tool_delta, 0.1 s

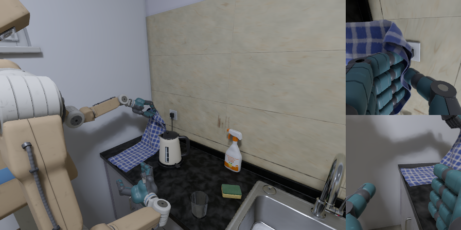R -223 590 699, -59 4 81, 81 1 59, 109, tips 0 -69 181, 43 66 184, 14 66 184, -14 66 184, -43 66 184. L -172 410 1246, 70 49 52, 39 -87 30, 0, tips 0 13 181, 43 -9 184, 14 -9 184, -14 -9 184, -43 -9 184. Camera 1515, -1 34 94, 100 3 0

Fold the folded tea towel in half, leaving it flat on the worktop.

R500500500500500500501t500499500i500500500m500500500r500500500l500500499 L501500501500500500500t500471485i500513494m500513494r500513494l500512494
